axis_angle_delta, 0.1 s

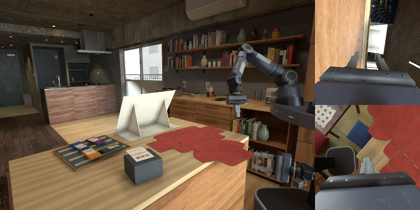R 466 18 926, 0 42 -91, 100 -1 0, 0. L 507 346 803, 84 -55 0, 0 0 100, 50. Base. Camera 905 1087 1206, 5 -98 -19, -100 -4 -2

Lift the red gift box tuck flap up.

right position: 0.0 -0.1 0.0
left position: 0.1 -0.1 0.0
base: 0.0 0.0 0.0
